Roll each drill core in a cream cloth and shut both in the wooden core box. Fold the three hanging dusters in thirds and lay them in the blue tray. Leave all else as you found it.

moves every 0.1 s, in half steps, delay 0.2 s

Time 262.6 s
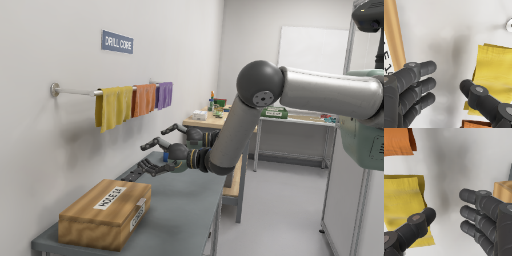C510 R476571562401505511505600499030t500476645i523523647m500523647r477522646e581512605 L463571504405505531495400502029t500524645i523477646m500477647r477477646e533506424

R472498498504500530500e481582457 L477496521512500531500e507586551
R472496498502500530500e487582457 L479496521510500529500e511584547
R472496496502500528500e493582453 L479498519510500527500e513584541
R472496494502500528500e497582450 L477496517510502527500e522586535
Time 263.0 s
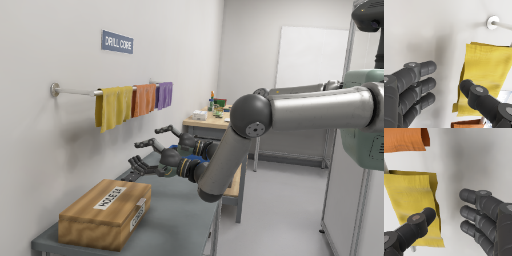C510 R468570561402482510482598502030t500475645i523523647m500523647r477523646e575527596 L457570508406482531517402494029t500524645i523477646m500477647r477477646e532525434

R474496494502500526500e499582444 L479496515508500527500e528586536
R474498496502500526500e502584434 L479498515508500527500e535588544
R482498499503500520500e504566442 L485498511507500518500e532568538
hold
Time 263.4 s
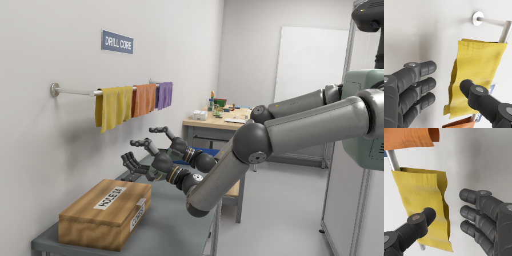C510 R462569560408462510462593504030t500475645i523523647m500523647r477522646e574544586 L451569512412462529536407488029t500524645i523477646m500477647r477477646e536542442

L502496500500500502500
hold
hold
hold
